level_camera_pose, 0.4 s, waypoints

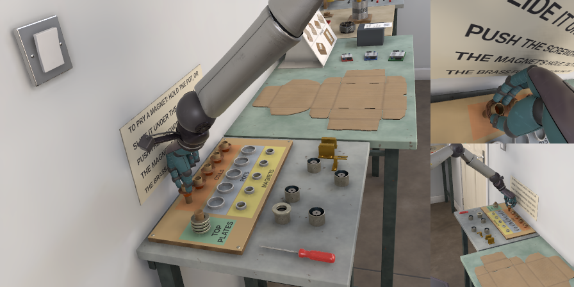R -146 506 833, 1 100 0, -48 1 88, 20, tips 15 29 125, 24 62 125, 6 66 126, -10 42 57, -21 41 52. Base. Camera 554, -7 44 89, 99 15 0
R463626458501600500452501588020t500500500i500500500m500500500r500500500l500500500 B500500500

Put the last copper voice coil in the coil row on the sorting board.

R463631458501600500452501588000t501509498i499495499m500496499r499501500l500499501
